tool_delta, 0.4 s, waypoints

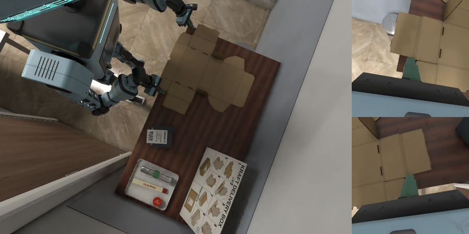R -73 1076 242, 50 84 -21, -39 1 -92, 0. L 100 1078 647, 50 84 -21, -40 1 -92, 0. Base. Camera 1127, 0 100 9, 100 0 0

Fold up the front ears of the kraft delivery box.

R474497521500500500501 L475510521500500500501
